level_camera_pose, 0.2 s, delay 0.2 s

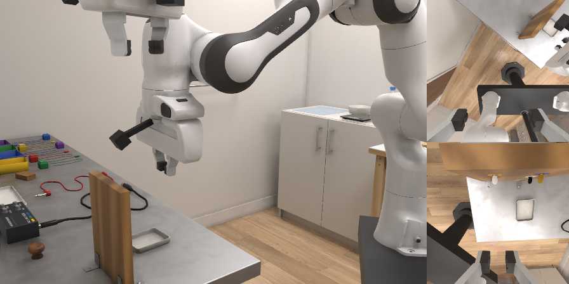R -93 235 775, -3 100 3, -58 -4 81, 20. L -89 2 517, 0 100 0, 29 0 96, 80. Camera 452, 0 23 97, 100 0 0
R477559444497600503442496581020 L478501379500600500529500596080

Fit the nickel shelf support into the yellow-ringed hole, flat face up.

R477558444498600503442496581020
